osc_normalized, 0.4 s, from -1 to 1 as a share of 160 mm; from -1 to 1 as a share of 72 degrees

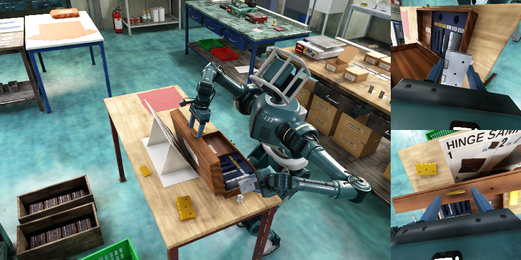R 494 11 294, 20 0 -98, 0 -100 0, 72. L 336 281 144, 1 -71 -71, 0 71 -71, 53. Base. Camera 965 970 1066, -36 -73 -58, -90 43 2

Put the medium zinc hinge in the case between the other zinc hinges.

[-0.463, 0.042, 0.072, 0.006, 0.003, 0.063, 0.36, 0.000, 0.000, 0.000, 0.000, 0.000, 0.000, 0.21, 0.000, 0.000, 0.000]
